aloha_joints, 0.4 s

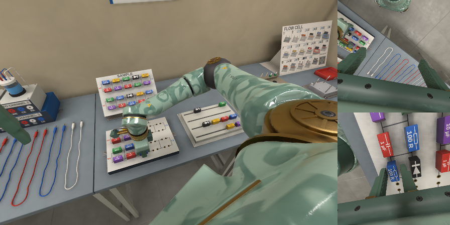R joints 76 43 -104 108 -134 83 -19, 391 -192 44, 0 0 -100, 90 -43 0, 28. L joints 139 25 -107 111 161 -98 106, 340 77 415, 0 0 -100, 0 100 0, 110. Torso joints 438. Base. Head -44 46. Camera 94 -56 597, 50 -48 -72, -69 -72 0
[2.435, 0.444, -1.866, 1.936, 2.804, -1.714, 1.851, 1.00, 1.327, 0.753, -1.813, 1.882, -2.347, 1.453, -0.327, 0.25, 0.438, 0.000, 0.000, 0.000, -0.764, 0.803]

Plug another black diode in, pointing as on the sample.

[2.435, 0.443, -1.866, 1.936, 2.804, -1.714, 1.851, 1.00, 1.380, 0.793, -1.804, 1.934, -2.321, 1.496, -0.351, 0.25, 0.438, 0.000, 0.000, 0.000, -0.762, 0.802]
